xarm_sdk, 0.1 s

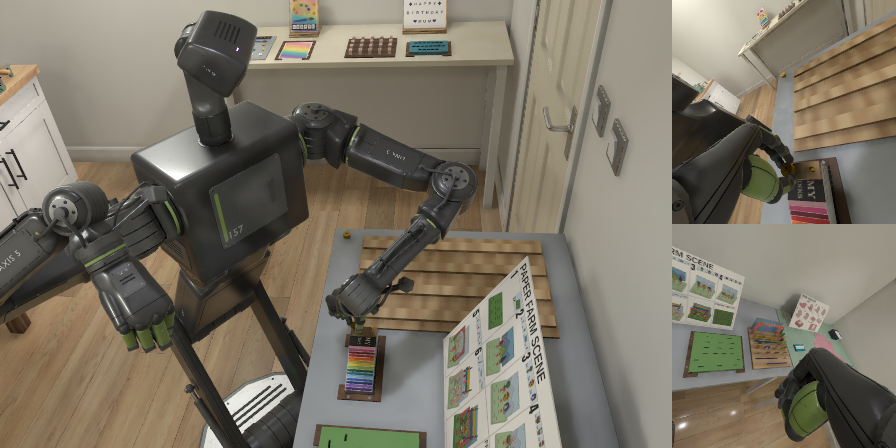R 302 -308 420, 0 0 -100, 100 0 0, 0, tips 21 44 80, 18 46 124, 6 44 74, -10 40 66, -22 38 60. L 254 106 70, 1 0 -100, 89 -45 1, 13, tips 16 -32 124, 23 -60 125, 6 -61 125, -10 -40 61, -21 -39 55. Base. Camera 914 -488 1069, -59 51 -63, 69 72 -7
right.set_servo_cartesian([302.2, -307.8, 419.7, -179.9, 0.0, 90.0])
right.set_gripper_position(0)
right.move_thumb(21.2, 44.0, 80.2)
right.move_index(17.6, 45.5, 123.7)
right.move_middle(5.9, 43.6, 74.3)
right.move_ring(-10.2, 39.9, 66.2)
right.move_little(-22.2, 38.3, 60.2)
left.set_servo_cartesian([253.7, 105.9, 70.2, 179.6, -0.3, 63.0])
left.set_gripper_position(116)
left.move_thumb(16.1, -32.4, 124.1)
left.move_index(23.4, -59.9, 125.1)
left.move_middle(5.6, -61.2, 125.3)
left.move_ring(-9.8, -40.4, 60.6)
left.move_little(-20.7, -39.3, 55.0)
base.move(0.0, 0.0, 0.0)

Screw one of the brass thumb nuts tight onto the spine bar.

right.set_servo_cartesian([302.0, -308.6, 419.6, -179.9, 0.0, 90.0])
right.move_thumb(20.8, 44.2, 80.1)
right.move_index(17.1, 47.6, 124.1)
right.move_middle(5.7, 43.9, 74.4)
right.move_ring(-10.3, 40.1, 66.7)
left.set_servo_cartesian([254.4, 103.4, 70.4, 179.5, -0.7, 35.5])
left.set_gripper_position(4)
left.move_thumb(15.4, -43.9, 120.9)
left.move_index(22.5, -54.7, 123.7)
left.move_middle(5.5, -55.1, 123.1)
left.move_ring(-9.8, -40.5, 58.4)
left.move_little(-20.6, -39.3, 53.5)
base.move(0.0, 0.1, 0.0)
